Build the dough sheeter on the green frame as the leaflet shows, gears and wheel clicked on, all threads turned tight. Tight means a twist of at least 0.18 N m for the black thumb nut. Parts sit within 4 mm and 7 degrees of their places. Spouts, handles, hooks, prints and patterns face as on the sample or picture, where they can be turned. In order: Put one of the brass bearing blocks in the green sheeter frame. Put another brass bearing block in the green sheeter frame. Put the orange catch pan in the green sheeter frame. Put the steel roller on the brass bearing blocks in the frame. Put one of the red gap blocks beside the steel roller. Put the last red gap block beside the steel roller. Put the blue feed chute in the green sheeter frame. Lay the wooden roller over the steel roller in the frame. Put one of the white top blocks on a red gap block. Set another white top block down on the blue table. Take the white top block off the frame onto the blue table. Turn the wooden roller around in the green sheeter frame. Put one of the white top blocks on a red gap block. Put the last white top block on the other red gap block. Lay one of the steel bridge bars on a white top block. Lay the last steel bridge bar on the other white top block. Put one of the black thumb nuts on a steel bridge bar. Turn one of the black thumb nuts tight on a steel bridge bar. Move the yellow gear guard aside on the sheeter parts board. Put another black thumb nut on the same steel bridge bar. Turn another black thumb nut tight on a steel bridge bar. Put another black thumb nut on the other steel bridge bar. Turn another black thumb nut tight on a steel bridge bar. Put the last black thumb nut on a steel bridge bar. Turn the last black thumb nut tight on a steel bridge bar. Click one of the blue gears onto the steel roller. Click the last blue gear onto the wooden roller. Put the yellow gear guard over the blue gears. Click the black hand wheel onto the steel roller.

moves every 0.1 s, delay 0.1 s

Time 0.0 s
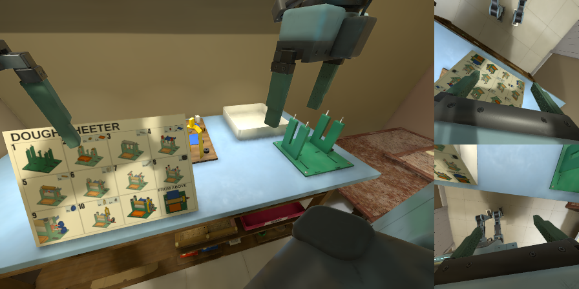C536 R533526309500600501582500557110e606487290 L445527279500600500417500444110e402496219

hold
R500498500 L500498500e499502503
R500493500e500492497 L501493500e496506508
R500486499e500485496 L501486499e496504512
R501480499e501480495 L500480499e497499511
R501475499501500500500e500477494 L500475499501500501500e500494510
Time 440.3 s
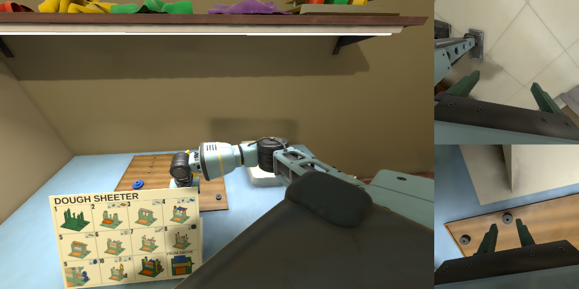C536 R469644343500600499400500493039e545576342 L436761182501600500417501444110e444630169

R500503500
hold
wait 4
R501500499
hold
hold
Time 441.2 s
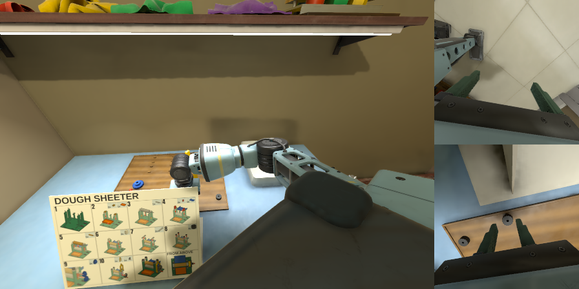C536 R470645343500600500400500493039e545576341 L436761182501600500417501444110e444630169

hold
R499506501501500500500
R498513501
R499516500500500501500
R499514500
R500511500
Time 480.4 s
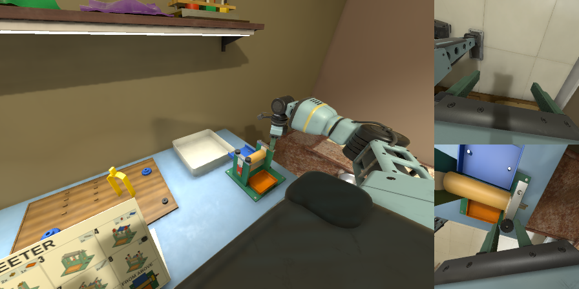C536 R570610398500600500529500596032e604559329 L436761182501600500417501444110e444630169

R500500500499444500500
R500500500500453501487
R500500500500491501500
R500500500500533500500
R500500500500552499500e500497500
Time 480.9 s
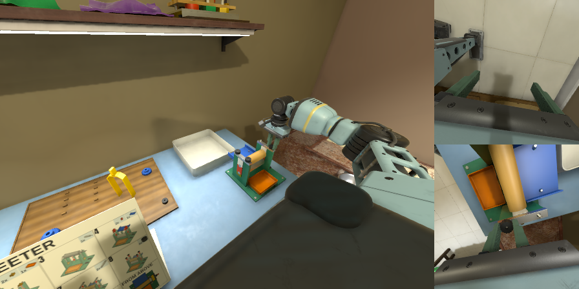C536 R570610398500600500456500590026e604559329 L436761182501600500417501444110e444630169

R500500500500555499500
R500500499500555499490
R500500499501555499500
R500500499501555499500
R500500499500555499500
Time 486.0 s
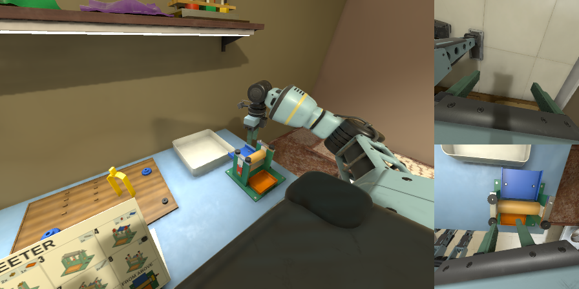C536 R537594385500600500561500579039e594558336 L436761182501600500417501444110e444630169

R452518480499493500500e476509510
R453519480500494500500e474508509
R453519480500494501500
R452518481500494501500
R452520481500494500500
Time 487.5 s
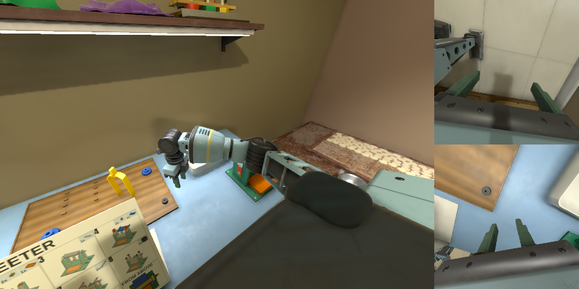C536 R458628355501600499529501596039e536576340 L436761182501600500417501444110e444630168

R458527488501494501500
R464527490501495501500
R476522494500496501500
R487517497500497500500
R495511499
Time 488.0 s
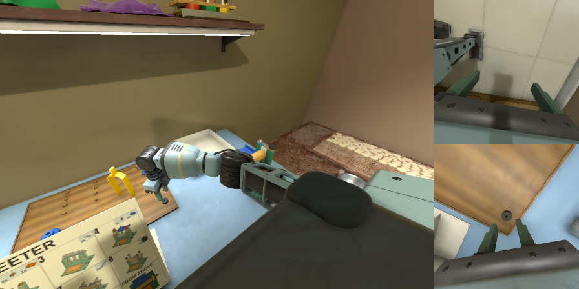C536 R440642350501600499520501598039e514580330 L436761182501600500417501444110e444630168

R499507500
R500504501
R500502500
hold
hold
R502506501501500501500
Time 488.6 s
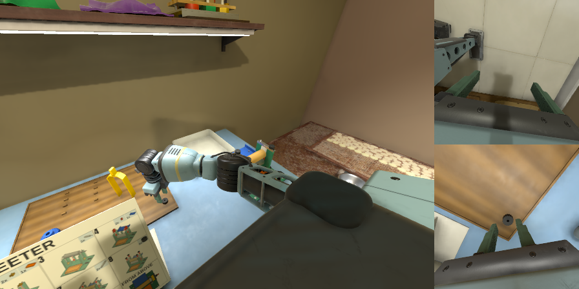C536 R439645349501600499519501598039e512581328 L436761182501600500417501444110e444630168

R503512502501499501500
R502515501
R500514500
R500512500
R500508500
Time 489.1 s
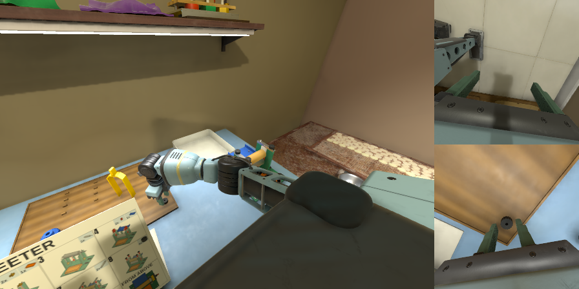C536 R440651350500600500518500598039e512584327 L436761182501600500417501444110e444630168

R500504500
hold
hold
R499500500501500500480
hold
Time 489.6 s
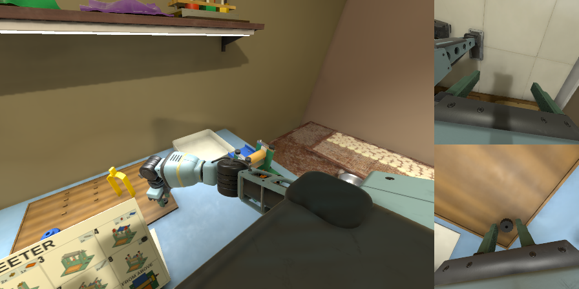C536 R440653350500600500518500598039e512585326 L436761182501600500417501444110e444630168

hold
hold
hold
R500499500500500500492
hold
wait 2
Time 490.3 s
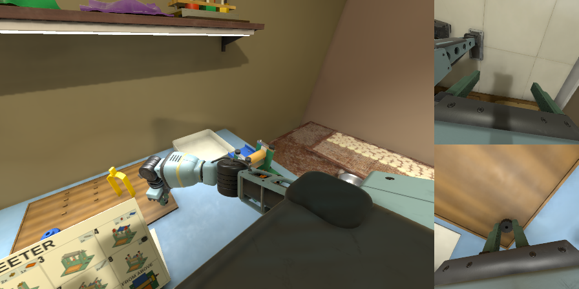C536 R440653350500600501518499598025e512585326 L436761182501600500417501444110e444630168

R501492501500499500500e503494505
R503483502500498500500e507490509
R511475507499495500500
R520472513499492500500
R530472521500491500500
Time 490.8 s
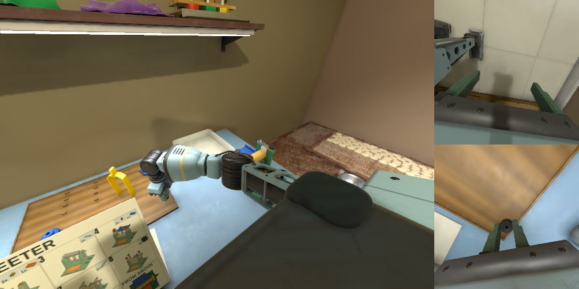C536 R444643353499600501511499599025e519580332 L436761182501600500417501444110e444630169

R537475525500490499500
R540478527499490499500
R541479528499490500500
R542482528499489500500
R542484528500489500500e535487511
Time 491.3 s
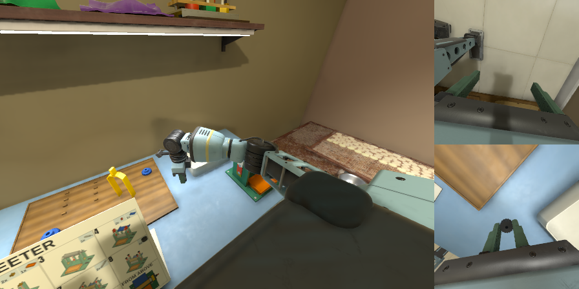C536 R464631366499600500493500600025e535576340 L436761182501600500417501444110e444630168

R542484528500490499500
R542484529500490499500
R542485529500489500500
R542484529500489500500
R542484529500490500500
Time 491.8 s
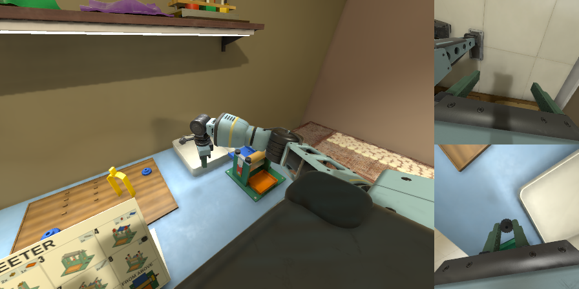C536 R487623382500600500473500596025e553570344 L436761182501600500417501444110e444630169

R542484529500490500500
R542485528500490499500
R542484529500490499500
R542484529500489500500e516486500
R542484528500489500500e514486500
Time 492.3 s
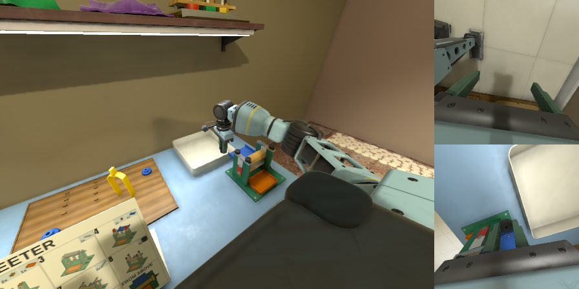C536 R510614398500600500455500589025e565565344 L436761182501600500417501444110e444630169

R543484527500490500500e511488500
R544485526500490499500e509489500
R545484524500489499500
R546485521500489500500
R546485515501490500500
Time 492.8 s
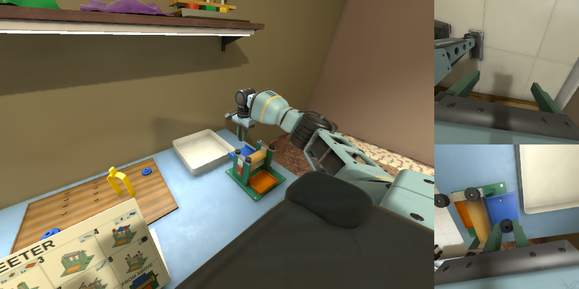C536 R535605411500600499437501578025e571558344 L436761181501600500417501444110e444630168

R546487508501490499500
R543493500500491500500
R539498496499492500500
R526505496500494500500
R512509498500496500500
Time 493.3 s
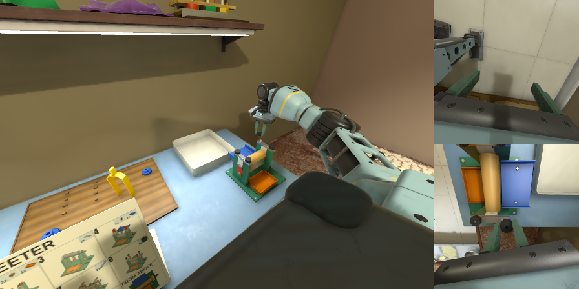C536 R558601413500600499425500566025e582555341 L436761182501600500417501444110e444630168

R504508500
R501505500
R500503500
R500502500
hold
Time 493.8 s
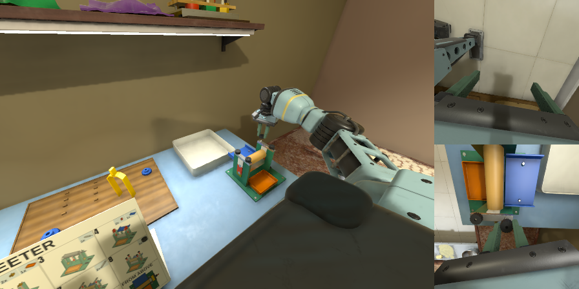C536 R560604413500600500424500565025e584556340 L436761182501600500417501444110e444630168

hold
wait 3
R499501499
R499502497
R499504497501500501500
R500505498
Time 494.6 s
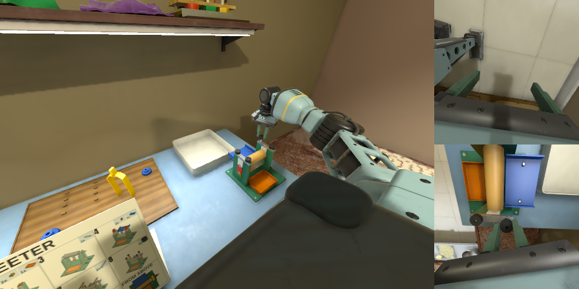C536 R560605412500600500424500565025e585557340 L436761181501600500417501444110e444630168

R500505499
R500505500
R500506500
R500506500
R500506500
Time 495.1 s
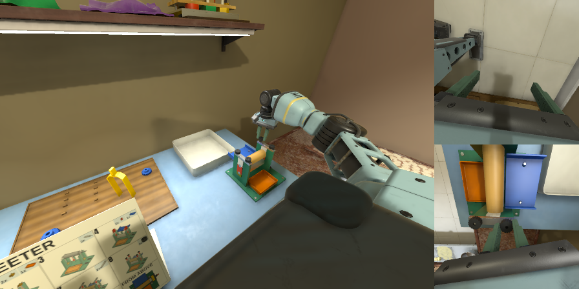C536 R559608412499600500424499565025e587558339 L436761182501600500417501444110e444630168

R500509500
R500500501
hold
hold
hold
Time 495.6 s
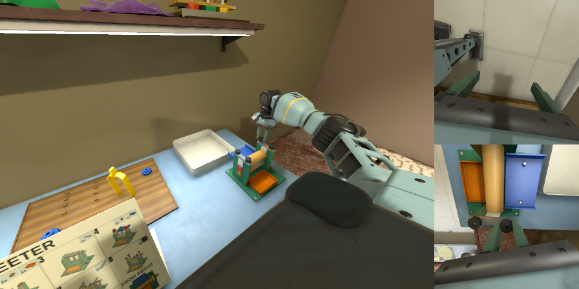C536 R559608412499600500424499565025e586558339 L436761181501600500417501444110e444630168

R500500499
hold
R499501500
R499502500
R499503500
hold
R500504500
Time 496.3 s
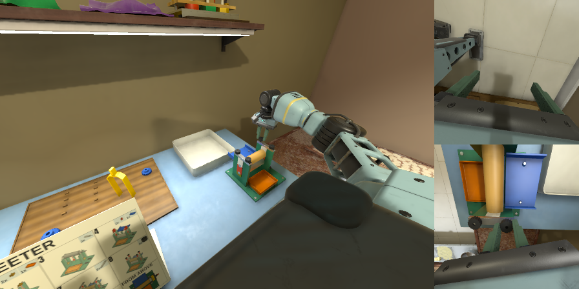C536 R559608412499600501424499565025e586558340 L436761182501600500417501444110e444630168

R499504500
hold
R499503499
R498503500
R499503501
R499503500
R499503500500500500500
hold
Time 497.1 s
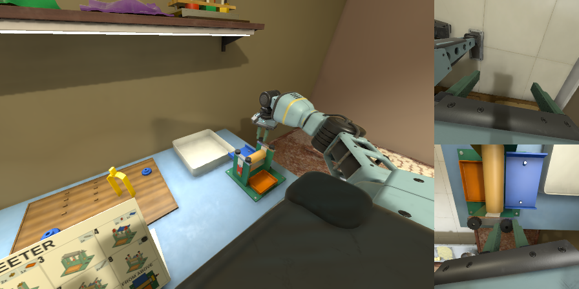C536 R560608412500600501424499565025e586558339 L436761181501600500417501444110e444630168

R500501500
R500502500
R500503500
R500503500
R499503500
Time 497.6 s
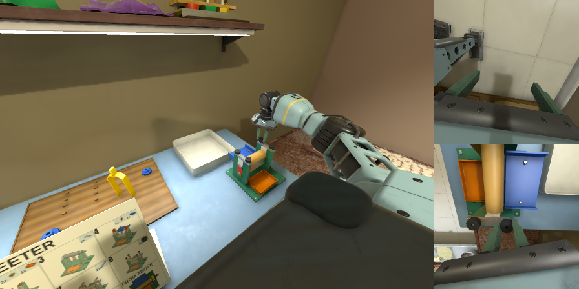C536 R560609412499600501424499565025e586558339 L436761182501600500417501444110e444630168

R499503500
R499504499
R500504499
R500505500
R500504500499500500500
hold
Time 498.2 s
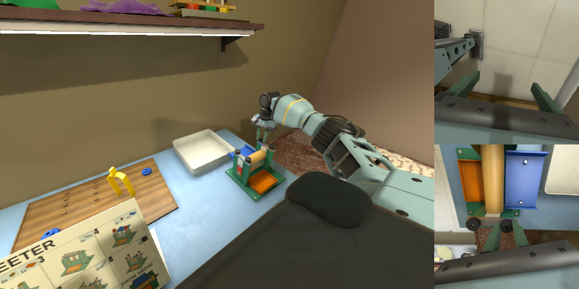C536 R560610412500600501424499565025e586559340 L436761182501600500417501444110e444630168

R500503500499500499500
hold
R500500501500500500500 L500500500
hold
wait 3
R500501501500502500500
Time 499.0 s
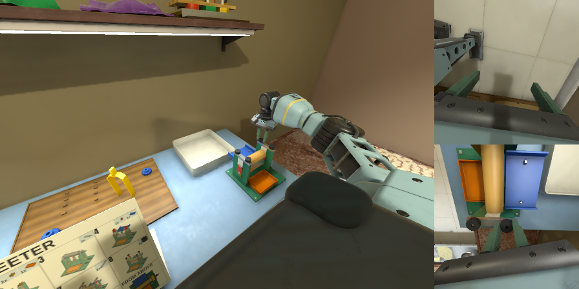C536 R560610412500600500424500565025e586559340 L436761182501600500417501444110e444630168

R500501501500515500500
R500502501500530500500
R500502501500537500500
R500503501500539500500
R500502501500539500500
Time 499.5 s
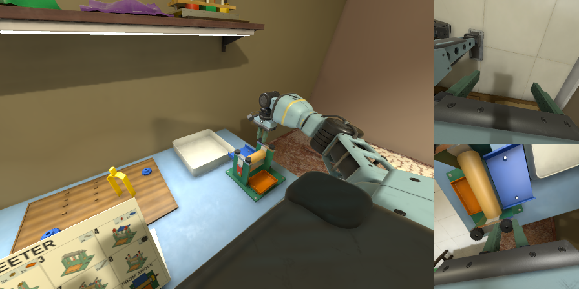C536 R560610412500600500459500591025e585559340 L436761182501600500417501444110e444630168

R500502501501539500500
R500502500501540500500
R500502500500540500500
R500502500500539500500
R500501500501539500500
